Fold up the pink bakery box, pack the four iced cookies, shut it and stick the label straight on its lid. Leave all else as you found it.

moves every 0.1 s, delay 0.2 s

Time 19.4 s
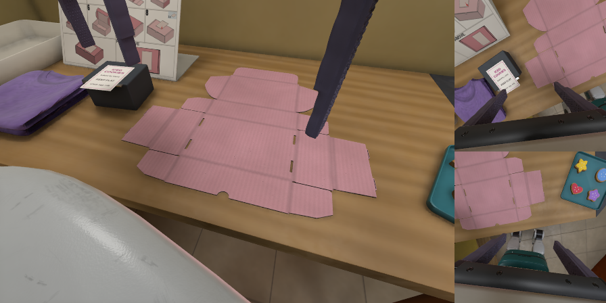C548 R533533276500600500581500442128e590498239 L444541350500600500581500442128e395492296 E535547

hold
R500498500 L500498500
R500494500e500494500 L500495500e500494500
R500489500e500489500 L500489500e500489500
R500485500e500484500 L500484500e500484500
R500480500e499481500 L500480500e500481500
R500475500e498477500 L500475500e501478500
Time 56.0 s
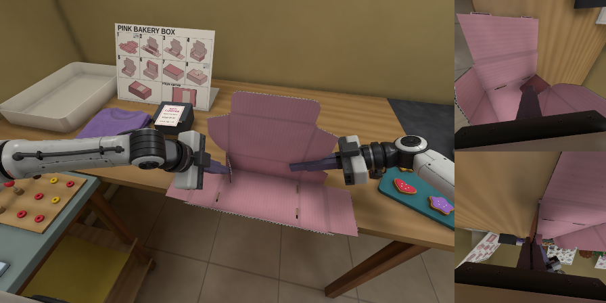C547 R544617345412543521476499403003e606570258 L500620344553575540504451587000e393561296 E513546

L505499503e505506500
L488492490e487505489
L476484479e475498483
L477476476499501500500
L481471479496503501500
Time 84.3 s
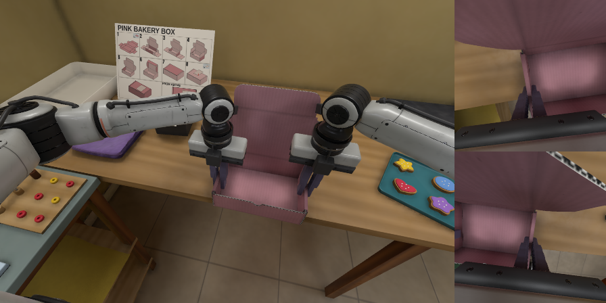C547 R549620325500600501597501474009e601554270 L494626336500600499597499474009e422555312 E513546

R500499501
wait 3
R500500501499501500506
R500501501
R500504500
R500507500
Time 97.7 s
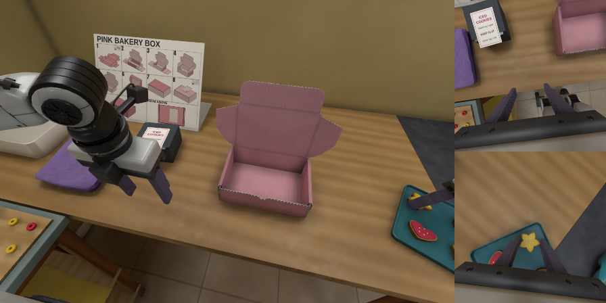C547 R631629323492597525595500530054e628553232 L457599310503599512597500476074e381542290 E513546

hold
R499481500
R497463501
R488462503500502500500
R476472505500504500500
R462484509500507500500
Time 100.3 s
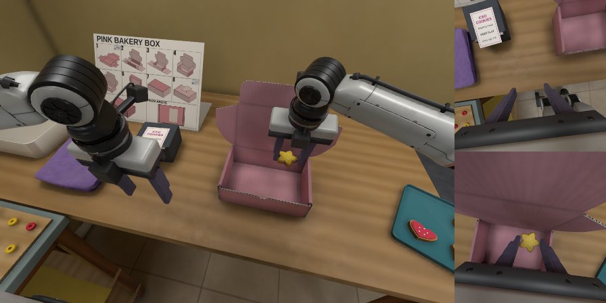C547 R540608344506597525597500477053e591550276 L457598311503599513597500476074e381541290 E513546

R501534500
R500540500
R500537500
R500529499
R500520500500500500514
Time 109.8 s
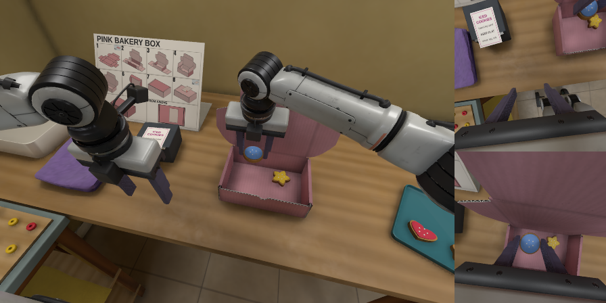C547 R517608350507597525597499477055e570548284 L457599310503599513597500476074e382542290 E513546

hold
hold
R501517500
R501535500
R500541500
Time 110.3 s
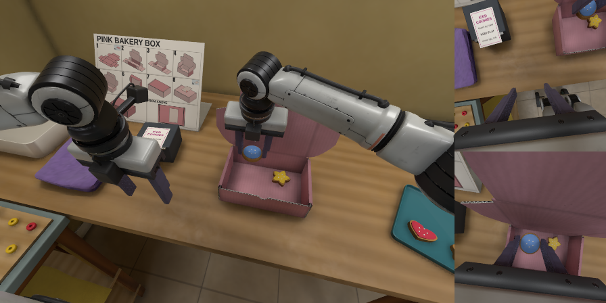C547 R517608350506597525597500477055e570549284 L457599310503599512597500476074e381542290 E513546

R500537501
R500529500
R500521500500500500514
R500511500
hold
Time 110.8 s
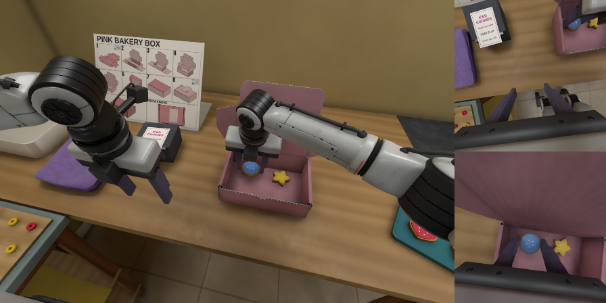C547 R517627350506597525597500477055e568558282 L457599310503599512597500476074e381542290 E513546

hold
R500496500
R500476500e504485504
R501455500
R508451497
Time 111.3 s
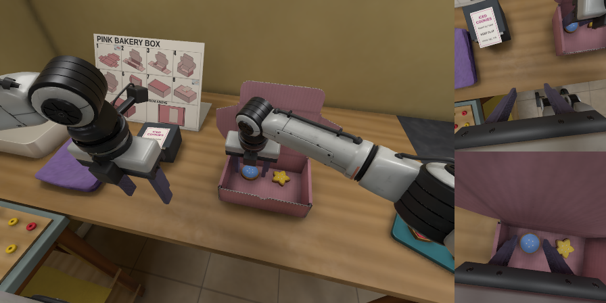C547 R517629350506597525597500477069e568559282 L457599310503599512597500476074e381542290 E513546

R518461491499500500503
R536477484
R552491477500501500505e555498481
R561500473e559501474
R562502472499501500500e557502468
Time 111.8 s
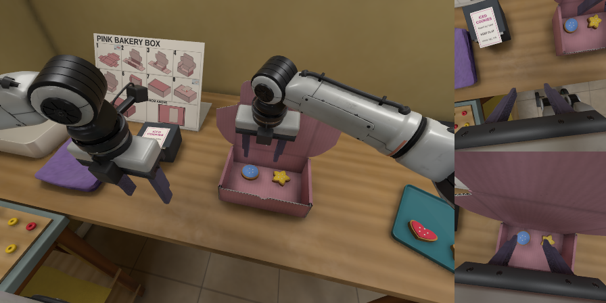C547 R523609348506597525597500477069e579550282 L457599310503599512597500476074e381541290 E513546

R562502472
R562501472499501500504
R562501472
R562501472
R562501472499501499500e535492452
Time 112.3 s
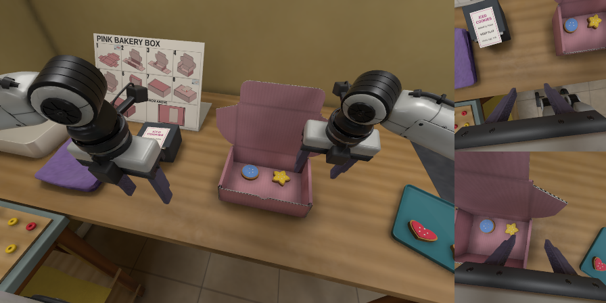C547 R558608331506596526597501475078e609551263 L457599310503599512597500476074e381541290 E513546

R562501472499501499504
R562500472499501500500
R562500472
R561500472
R558503474500501499503
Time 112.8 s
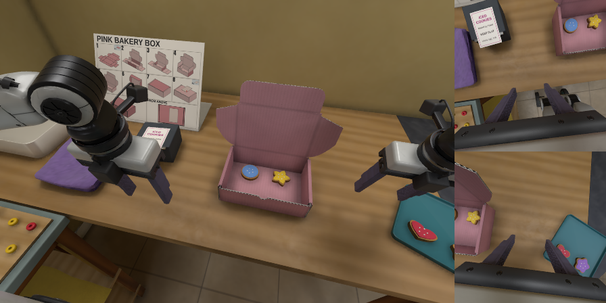C547 R592608316506596525597500474082e628548235 L457599311504599512597500476074e381541290 E513546

R546517481
R532530488499501500500
R516523495
R505508499
hold
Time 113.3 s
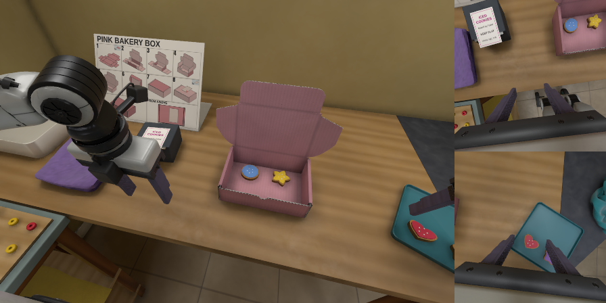C547 R619615304506597525596501473085e632545215 L457599311503599512597500476074e381542290 E513546

hold
hold
hold
R499505498500486500497
R497512496500473500496
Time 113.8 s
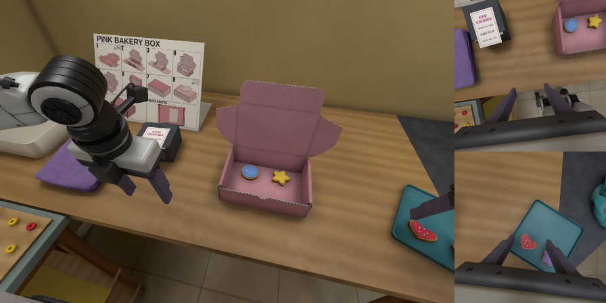C547 R620617304507597525596500473085e632545214 L457599310503599512597500476074e381541290 E513546

R497515495501469500508
R496515495501470500500
R498514497500481500500
R499514498500494500497e500499502
R500513500
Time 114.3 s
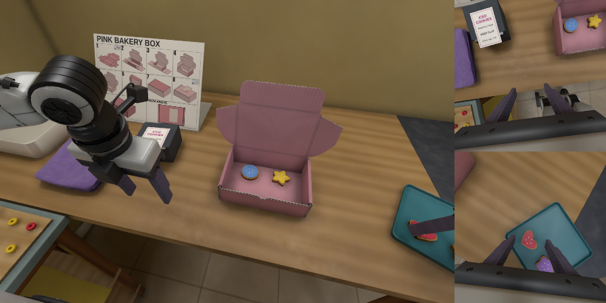C547 R619623302495597526598500519081e633545211 L457599311503599513597500476074e381541290 E513546

R501512500
R500508500
R500502500500500500508
hold
R500500500500500500508
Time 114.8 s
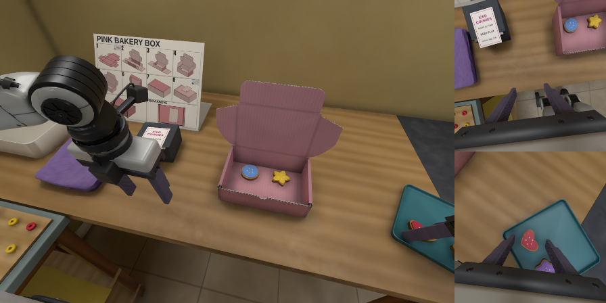C547 R619629302494597526598500521083e632546212 L457599310503599512597500476074e381542290 E513546

R500500500500500500497
R500500500500500500497
hold
R499500500500500500497
hold
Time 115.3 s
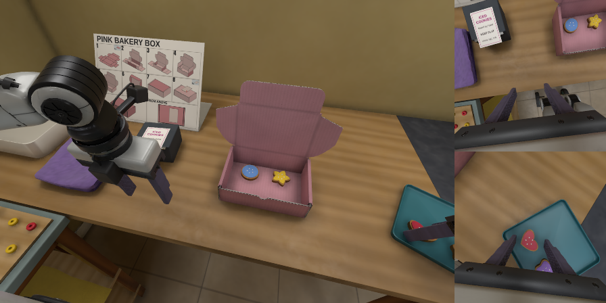C547 R619629302494597526598500521075e633546212 L457599310503599512597500476074e381542290 E513546

R500500500500500500497
R500500500500500500497
hold
hold
R500500500500500500508
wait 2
R500500500500500500497
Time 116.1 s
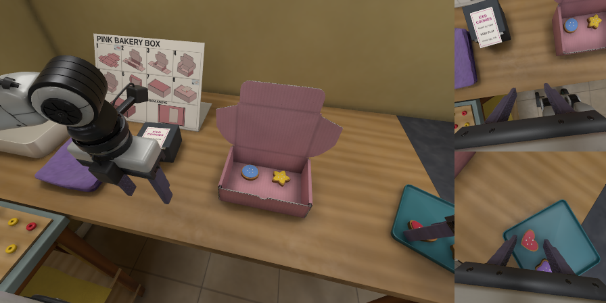C547 R619629302494597526598500521071e632546212 L457599310503599512597500476074e381542290 E513546

hold
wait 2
R500500500500500500508
R500500500500500500497
hold
hold
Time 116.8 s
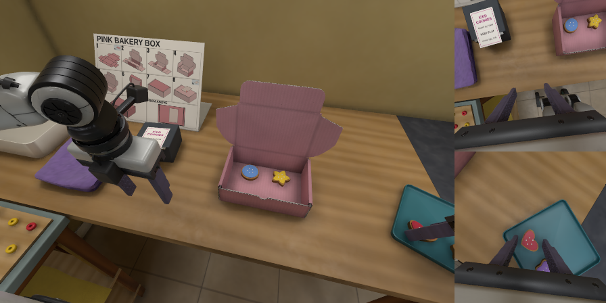C547 R619629302494597526598500521066e632546212 L457599310503599512597500476074e381542290 E513546

hold
hold
R500500500500500500497
hold
R500500500500500500497
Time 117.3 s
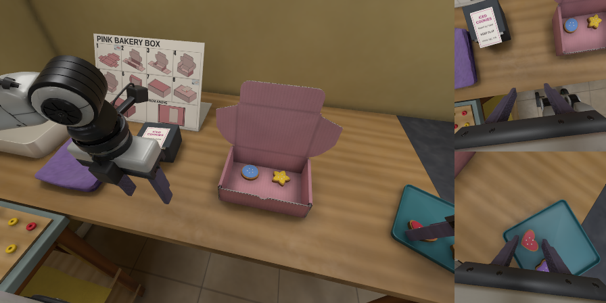C547 R619629302494597526598500521063e632546212 L457599310503599512597500476074e381542290 E513546

hold
R500500500500500500497
hold
R500500500500500500497
hold
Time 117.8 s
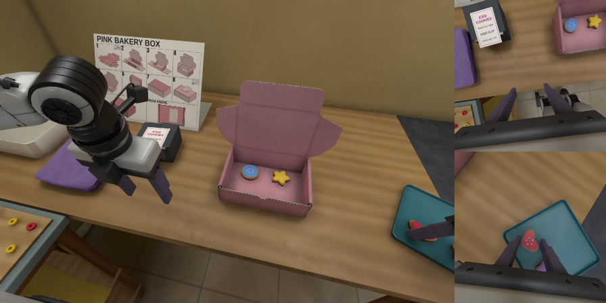C547 R619629302494597526598500521054e632546212 L457599310503599512597500476074e381542290 E513546

R500500500500500500497
hold
R500500500500500500497
hold
hold
hold
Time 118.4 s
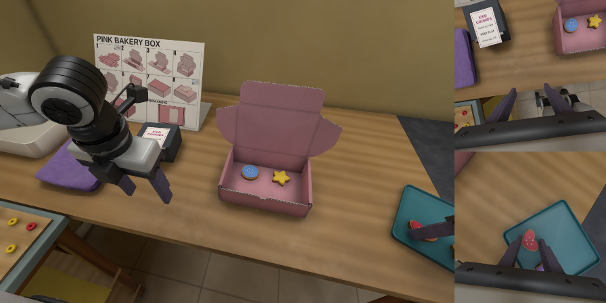C547 R619629302494597526598500521046e632546212 L457599310503599512597500476074e381542290 E513546

hold
R500481500
R497462501
R486462505500502500500
R471474509499504500500
R457485514499507500500
R448492517500508500500
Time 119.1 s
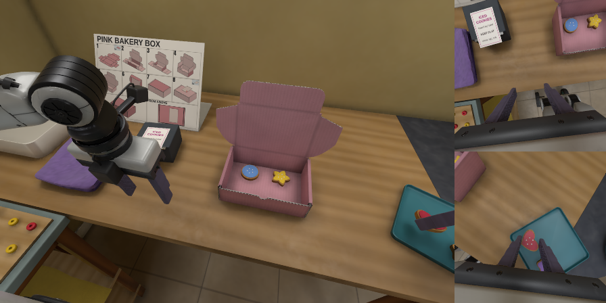C547 R614616303495596526598500519046e633544212 L457599311503599513597500476074e381542291 E513546

R443495517500509500500
R442495518500509500500e488509545
R442496518500509500500e484507548
R443496518500508501500e479508549
R443496517500508501500e474506550
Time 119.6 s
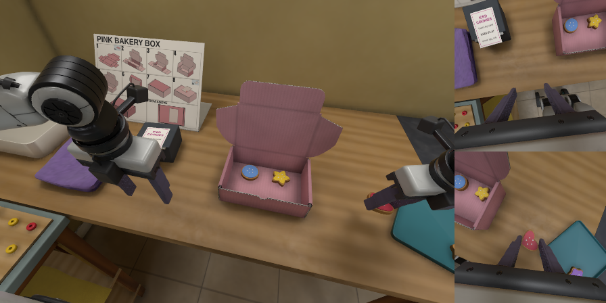C547 R585612312500597526600500503046e629548230 L457599311503599513597500476074e381542290 E513546

R443496517500509501500
R443495518501509500500
R443495518500509500500
R443495518500509500500
R446496516501508501500
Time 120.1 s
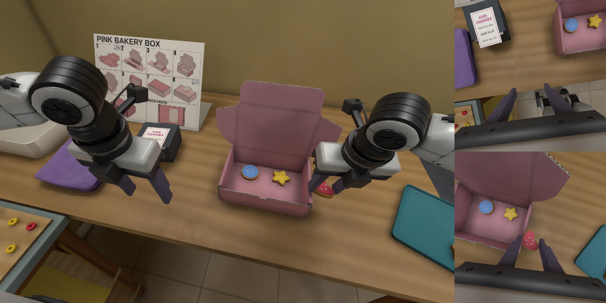C547 R557610321503597526599500488046e614552258 L457599310503599513597500476074e381542290 E513546

R466498509501505501500
R489499503
hold
hold
R500517500
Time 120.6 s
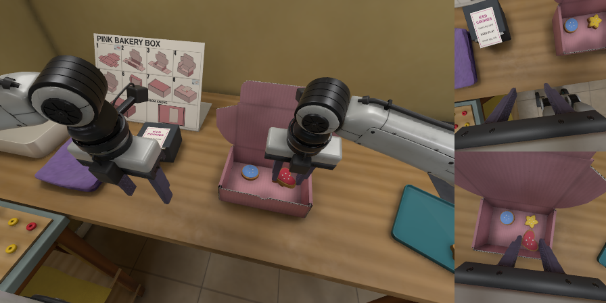C547 R536608328506597525597500476046e596553273 L457599311503599513597500476074e381542290 E514546

R500535500e500514496
R500541499e499515496
R500536500
R500528500
R500521500500500500514
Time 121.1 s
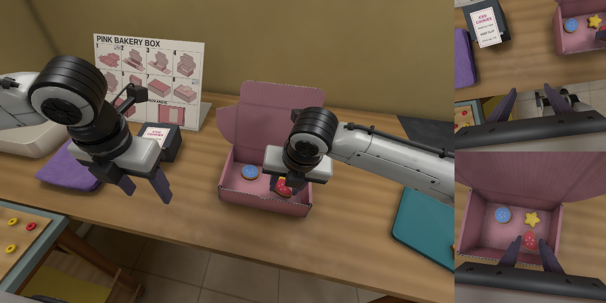C547 R536620328506597525597500477046e596558271 L457599310503599512597500476074e381542290 E513546

R500511500
hold
hold
hold
hold
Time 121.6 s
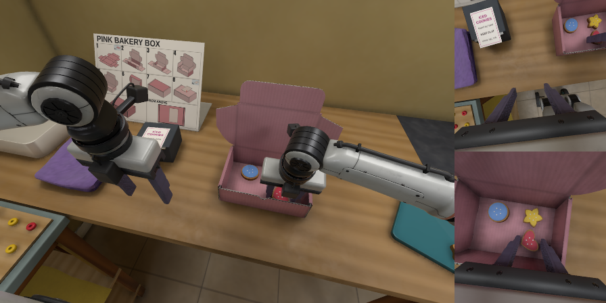C547 R536629328506597525597500477055e596562270 L457599310503599512597500476074e381541290 E513546

R500496500
R500477500
R501458500
R506453498
R515460494499501499504
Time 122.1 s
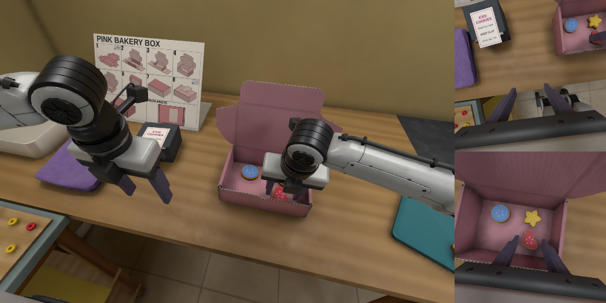C547 R536622328506597526597501477060e596560271 L457599310503599512597500476074e381542290 E513546

R533476488499502500500e526485485
R549490482500503500507e540490470
R558498478500503500500
R560500477499503500510
R560501477499504500500
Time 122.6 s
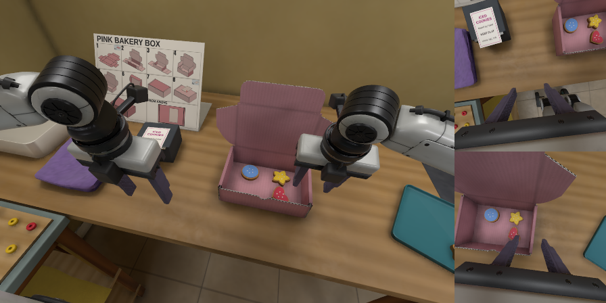C547 R553608321507596526596500474060e608552264 L457599311503599512597500476074e381542290 E513546

R560500477500504500514
R560501477500504499500
R560500477499504499503
R560501477499504500500e518484448
R560500477500504500503
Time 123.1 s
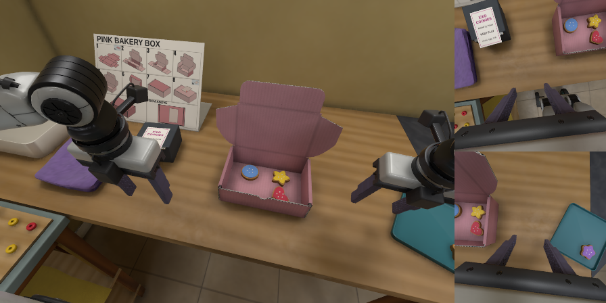C547 R586608308508596525594500467078e627549237 L457599311503599512597500476074e381542290 E513546

R560500477500504499500
R560500477499504499503
R560500478500504500500
R557503479500503500500
R545517484500502499500
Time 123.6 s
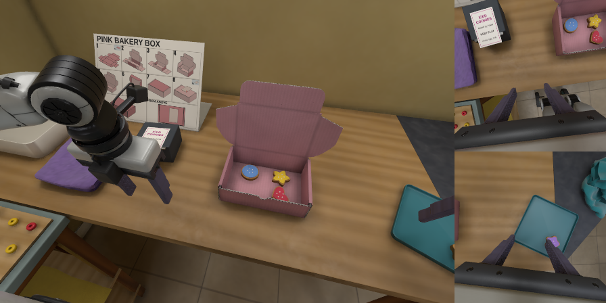C547 R618608296510597524592500460083e633542210 L457599310503599512597500476074e381542290 E513546

R530529491500502499500
R515522496
R504508499500501500505
hold
hold
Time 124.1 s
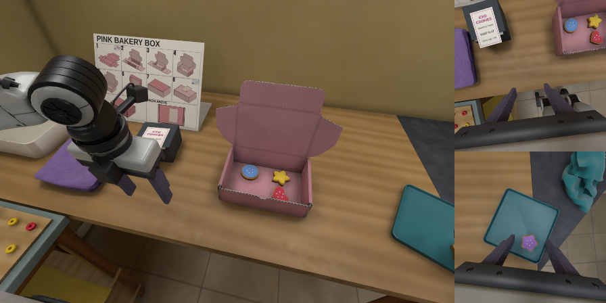C547 R636617289511597524591500457083e632539199 L457599310503599512597500476074e381541290 E513546

hold
R500500501500500500497
hold
hold
R500500500500500500496
R500500500500500500508
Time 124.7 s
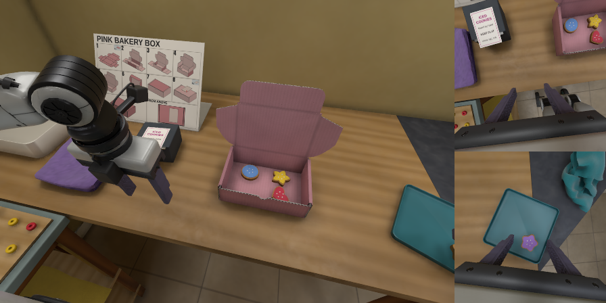C547 R636617290511597524590500457088e633539200 L457599310503599512597500476074e381542290 E513546

R499503499500500500497
R499509498
R499514497
R500515497500500500496
R499514498
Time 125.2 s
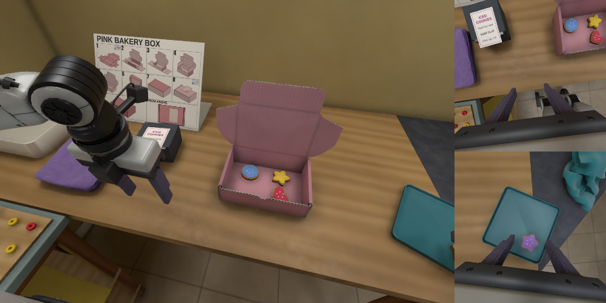C547 R636619289511597523590500457086e633540200 L457599310503599512597500476074e381542290 E513546

R499514499500500500497
R500514500
R501513500500500500497
R500510500
R500505500500500500497
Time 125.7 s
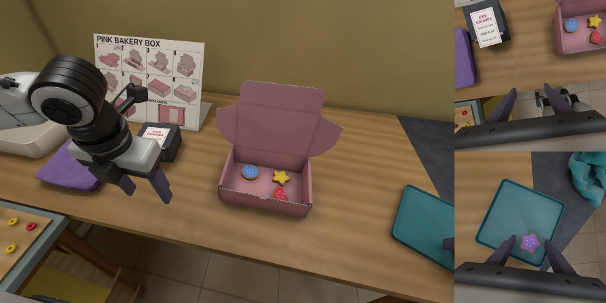C547 R635626288511597523590500457077e633541200 L457599310503599512597500476074e381542290 E513546

hold
R500500500500500499497
hold
R500500500500500500497
hold
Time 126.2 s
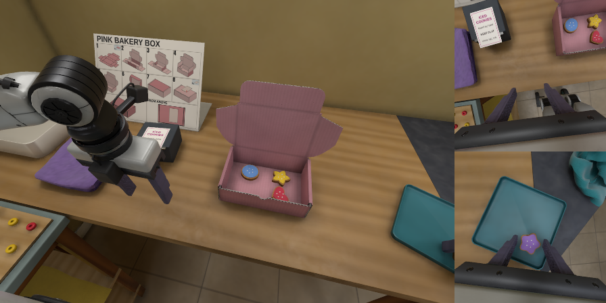C547 R635629288511597523590500457068e633542201 L457599310503599512597500476074e381542290 E513546

R500500500500500500497
hold
R500500500500500500497
hold
R500500500500500500497
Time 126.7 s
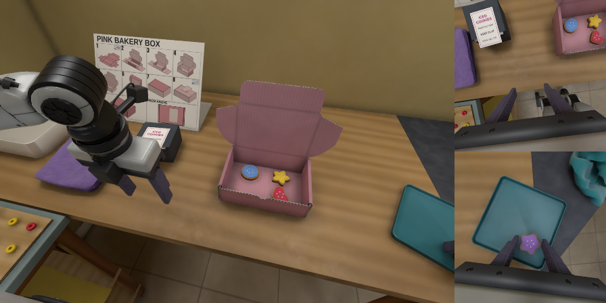C547 R635629288511597523590500457059e633542201 L457599310503599512597500476074e381542290 E513546

hold
R500500500500500500497
hold
R500500500500500500497
hold
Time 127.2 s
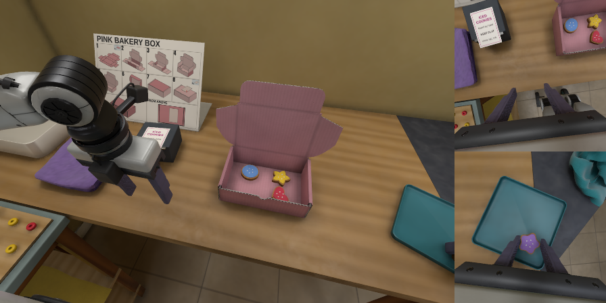C547 R635629288511597523590500457055e633542201 L457599310503599512597500476074e381542290 E513546

hold
R499480500
R497461501
R485462505500499500500
R470474511500498500500
R456486517500498500500
R447494521500497500500e501509532
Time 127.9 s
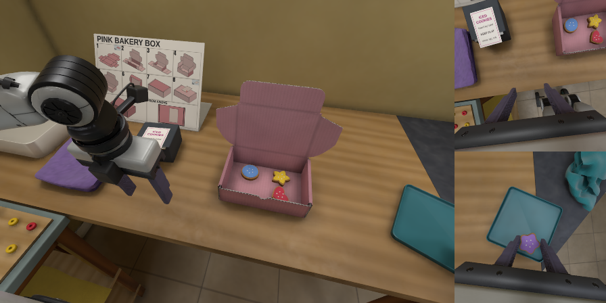C547 R633617289511597524591500457054e633540200 L457599311503599513597500476074e381542291 E513546

R442497522500497500500
R441497522500497501500
R441497521500497501500
R442496522500497500500
R442497522500497500500
